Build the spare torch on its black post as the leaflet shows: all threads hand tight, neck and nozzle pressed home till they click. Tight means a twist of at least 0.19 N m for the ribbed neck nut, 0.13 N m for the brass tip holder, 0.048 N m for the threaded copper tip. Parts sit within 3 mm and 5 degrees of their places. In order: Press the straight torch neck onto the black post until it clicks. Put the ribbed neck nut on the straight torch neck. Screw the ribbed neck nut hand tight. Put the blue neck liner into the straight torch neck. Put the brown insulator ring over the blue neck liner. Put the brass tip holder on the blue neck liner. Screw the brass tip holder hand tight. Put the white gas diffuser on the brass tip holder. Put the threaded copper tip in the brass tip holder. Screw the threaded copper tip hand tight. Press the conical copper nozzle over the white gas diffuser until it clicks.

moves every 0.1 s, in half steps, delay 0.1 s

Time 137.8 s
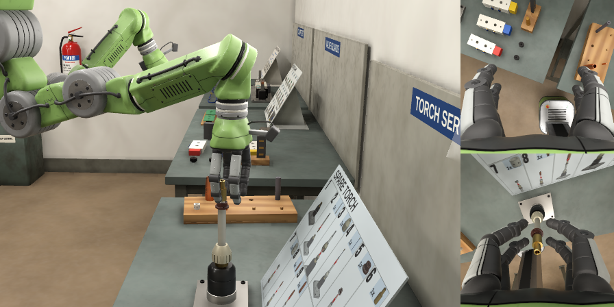C515 R502580496500600500475500403029t518478647i518523646m482523647r482477647e432535523 L453561688544589514531500405126t518574647i518426647m482426647r482574647e374553649

Rm500484496r500515496
Rm500484496r500515496
Rm500484494r500515495
Rm500483492r500517493
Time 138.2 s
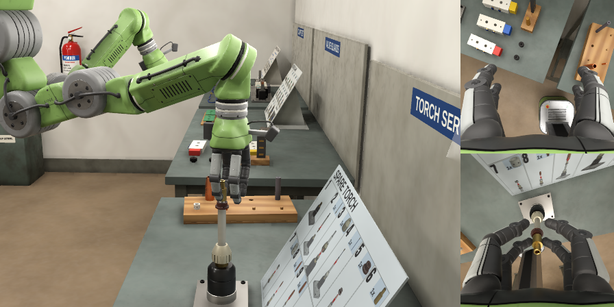C515 R502580496500600500474500403023t518481647i518520646m482514646r482485646e432535523 L453561688544589514531500405126t518574647i518426647m482426647r482574647e374553649

hold
hold
Rm500484493
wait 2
R497498499500518500500
R496498495500540500500
R493496490500572500500
R489498487500596500500
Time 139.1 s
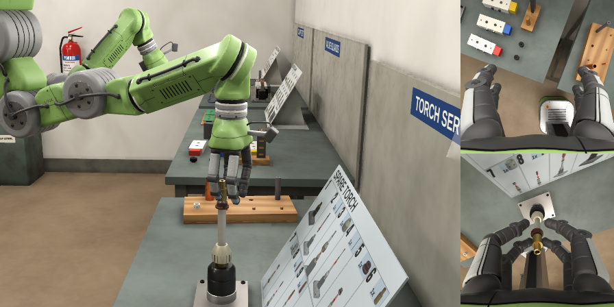C515 R502580496500600500462500407023t518481647i518520646m482514645r482485646e432536522 L453561688544589514531500405126t518574647i518426647m482426647r482574647e374553649

R486498489500612500500e499516494
R482496491500616500500e494506496
R481496493500616500500e489498501 Le503502501
R481498498500616500500e489498501
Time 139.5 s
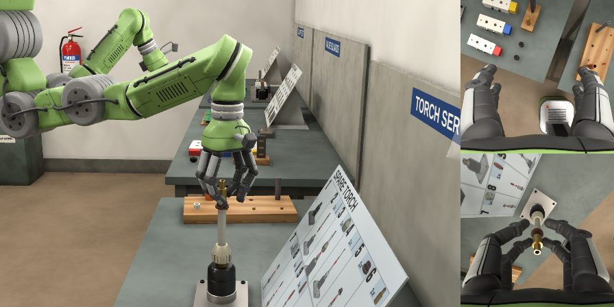C515 R500580493500600500410500457023t518481647i518520646m482514646r482485646e431539521 L453561688544589514531500405126t518574647i518426647m482426647r482574647e374553649

R480498501500616500500e487498504 Le503504501
R480496505500616500500e489502505
R482498509501616502500e491504504
R483498510501616502500e492506506
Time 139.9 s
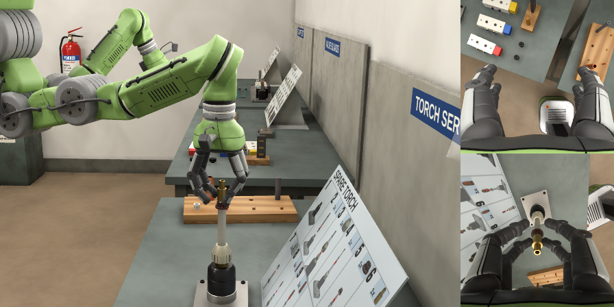C515 R496580493501600500407500536023t518481647i518520646m482514645r482485646e427539522 L453561688544589514531500405126t518574647i518426647m482426647r482574647e374554649

R485496514501616502500e493504508 Le497494499
R488496517500616500500e495506507
R493496517500616500500e497506508
R495498518500616500500e501506506
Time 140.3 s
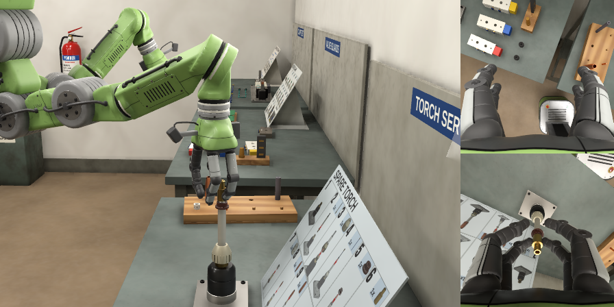C515 R494580496500600500463500593023t518481647i518520646m482514646r482485646e425541523 L453561688544589514531500405126t518574647i518426647m482426647r482574647e374553649

R498496519500618500500e503502507
R502496519500616500500e505498506
R505496515500616500500e509496505
R509496514502616499500e510494502
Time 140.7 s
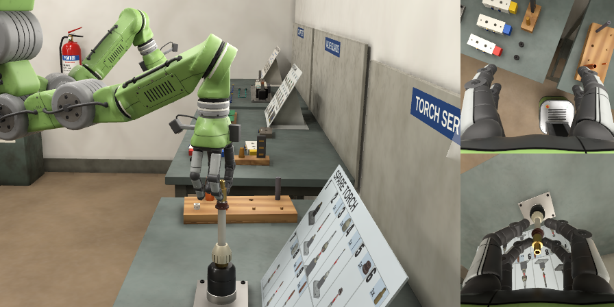C515 R494580499500600500543500590023t518481647i518520646m482514645r482485646e425542525 L453561688544589514531500405126t518574647i518426647m482426647r482574647e374553649

R511496513502616499500e512494501
R513496509500616500500e512490501 Le503502501
R513496505500618500500e513488500 Le503504501
R514496502499616498500e513488498 Le503504501
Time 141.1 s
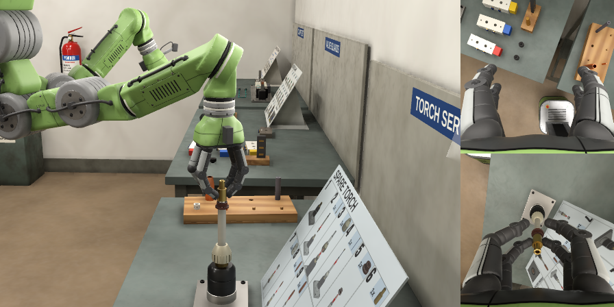C515 R496580502499600500595500530023t518481647i518520646m482514646r482485646e427540525 L453561688544589514531500405126t518574647i518426647m482426647r482574647e374554649

R513496498499608498500e514494498
R512496497499596498500e515498495
R507496497500572500500e512500497
R504496498500548500500 Le498496501
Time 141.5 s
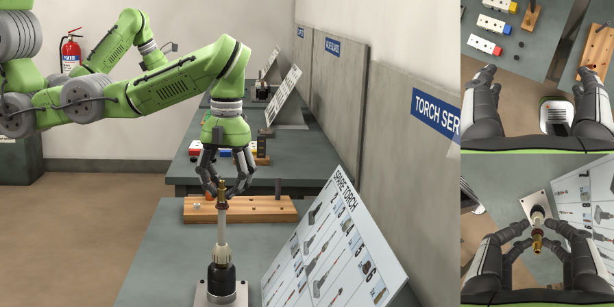C515 R500580501500600500590500457023t518481647i518520646m482514645r482485646e430539525 L453561688544589514531500405126t518574647i518426647m482426647r482574647e374554649

R500496500499524498500
hold
hold
hold
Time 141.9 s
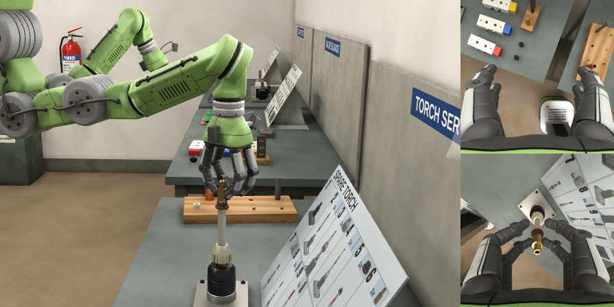C515 R500580501500600500578500437023t518481647i518520646m482514646r482485646e430540525 L453561688544589514531500405126t518574647i518426647m482426647r482574647e374553649

hold
hold
R496494502
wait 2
Rm500488495r500512495
R496494502500496500500m500496499r500504499
R495494503500482500500t500499500i500501500m500501500r500499500
R492496506500460500500t500498500i500502500m500501500r500499500
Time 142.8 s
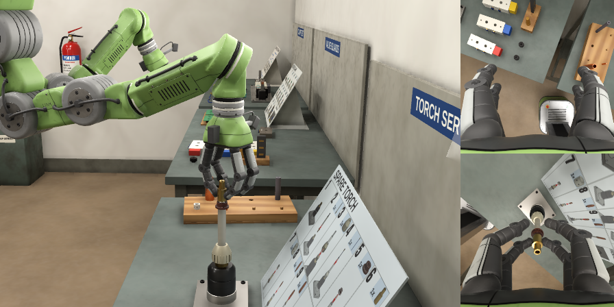C515 R500580501500600500579500439023t518481647i518520646m482514646r482485646e430539525 L453561688544589514531500405126t518574647i518426647m482426647r482574647e374553649

R486498507498430501500t500497500i500503500m500502499r500499499
R481498507498404501500t500497500i500503500m500502499r500498499
R480498505500390500500
R480498501500384500500i500501500m500501500r500498500e486498502
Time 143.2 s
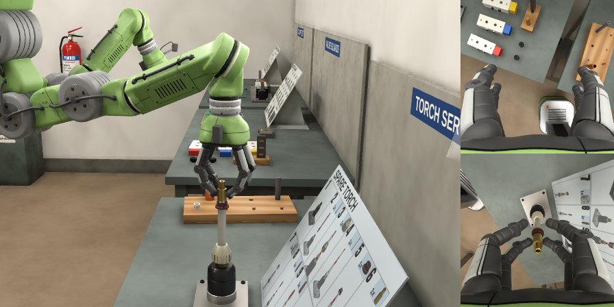C515 R498579502500600500598500479028t518478647i518522646m482517646r482483645e428537526 L453561688544589514531500405126t518574647i518426647m482426647r482574647e374553649

R480500496500384500500m500504501r500496501e491508500
R480500492501384502500m500504501r500496501e493508499
R484498490500384500500m500504501e494502496
R487498486500384500500e496504495
